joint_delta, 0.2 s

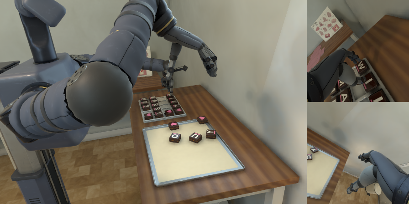R joints 116 42 -76 111 -96 99 -113, 489 -141 408, 0 0 -100, 100 0 0, 96, tips 15 -12 123, 21 106 124, 4 106 125, -13 107 122, -28 104 102. L joints 67 71 -79 81 48 -87 105, 504 601 61, 0 0 -100, 0 -100 0, 53, tips 15 -13 125, 24 -80 126, 7 -80 126, -10 -41 63, -22 -39 57. Torso joints 719. Camera 374 -742 601, 1 91 -41, 99 -5 -10

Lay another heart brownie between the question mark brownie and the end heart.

R500500500499500500499500 L526498475575487517464502t500501500i500499500m500499500r500500501l500500502
